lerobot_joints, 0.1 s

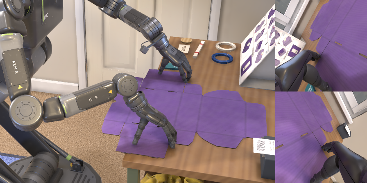R joints 29 36 -35 101 22 -72 16, 521 -245 776, 1 -23 -97, 96 28 -6, 96, tips 15 -12 123, 21 106 124, 4 106 125, -13 107 122, -28 104 102. L joints 41 42 -55 102 24 -69 33, 518 221 775, 1 23 -97, -96 26 5, 96, tips 15 12 123, 21 -105 124, 4 -106 125, -13 -107 122, -28 -104 102. Torso joints 290. Base. Camera 705 -1428 1662, -17 85 -50, 98 21 2
{"right_j1.pos": 28.9, "right_j2.pos": 36.1, "right_j3.pos": -35.3, "right_j4.pos": 101.3, "right_j5.pos": 22.2, "right_j6.pos": -72.3, "right_j7.pos": 16.1, "right_grip.pos": 100, "right_thumb_x.pos": 15.0, "right_thumb_y.pos": -12.3, "right_thumb_z.pos": 123.0, "right_index_x.pos": 20.7, "right_index_y.pos": 105.7, "right_index_z.pos": 124.1, "right_middle_x.pos": 3.9, "right_middle_y.pos": 105.8, "right_middle_z.pos": 125.0, "right_ring_x.pos": -12.5, "right_ring_y.pos": 106.7, "right_ring_z.pos": 121.6, "right_little_x.pos": -28.1, "right_little_y.pos": 104.4, "right_little_z.pos": 102.2, "left_j1.pos": 40.6, "left_j2.pos": 42.2, "left_j3.pos": -55.5, "left_j4.pos": 102.4, "left_j5.pos": 24.2, "left_j6.pos": -69.4, "left_j7.pos": 32.8, "left_grip.pos": 100, "left_thumb_x.pos": 15.0, "left_thumb_y.pos": 12.3, "left_thumb_z.pos": 123.0, "left_index_x.pos": 20.6, "left_index_y.pos": -104.7, "left_index_z.pos": 124.5, "left_middle_x.pos": 3.9, "left_middle_y.pos": -105.7, "left_middle_z.pos": 125.0, "left_ring_x.pos": -12.5, "left_ring_y.pos": -106.9, "left_ring_z.pos": 121.6, "left_little_x.pos": -28.1, "left_little_y.pos": -104.4, "left_little_z.pos": 102.2, "t1.pos": 289.9, "forward.pos": 0.0, "left.pos": 0.0, "turn_left.pos": 0.0}

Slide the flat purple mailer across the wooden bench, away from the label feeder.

{"right_j1.pos": 30.2, "right_j2.pos": 36.2, "right_j3.pos": -35.2, "right_j4.pos": 101.2, "right_j5.pos": 23.8, "right_j6.pos": -73.9, "right_j7.pos": 15.2, "right_grip.pos": 100, "right_thumb_x.pos": 14.9, "right_thumb_y.pos": -12.0, "right_thumb_z.pos": 123.1, "right_index_x.pos": 22.7, "right_index_y.pos": 104.3, "right_index_z.pos": 124.3, "right_middle_x.pos": 4.8, "right_middle_y.pos": 103.1, "right_middle_z.pos": 126.1, "right_ring_x.pos": -12.6, "right_ring_y.pos": 106.7, "right_ring_z.pos": 121.6, "right_little_x.pos": -28.2, "right_little_y.pos": 104.3, "right_little_z.pos": 102.2, "left_j1.pos": 41.6, "left_j2.pos": 42.2, "left_j3.pos": -55.3, "left_j4.pos": 102.1, "left_j5.pos": 26.1, "left_j6.pos": -70.4, "left_j7.pos": 31.6, "left_grip.pos": 100, "left_thumb_x.pos": 15.1, "left_thumb_y.pos": 12.0, "left_thumb_z.pos": 123.1, "left_index_x.pos": 23.0, "left_index_y.pos": -104.3, "left_index_z.pos": 124.7, "left_middle_x.pos": 5.0, "left_middle_y.pos": -103.6, "left_middle_z.pos": 125.9, "left_ring_x.pos": -12.5, "left_ring_y.pos": -106.9, "left_ring_z.pos": 121.6, "left_little_x.pos": -28.1, "left_little_y.pos": -104.4, "left_little_z.pos": 102.2, "t1.pos": 289.6, "forward.pos": -0.1, "left.pos": 0.1, "turn_left.pos": 0.0}
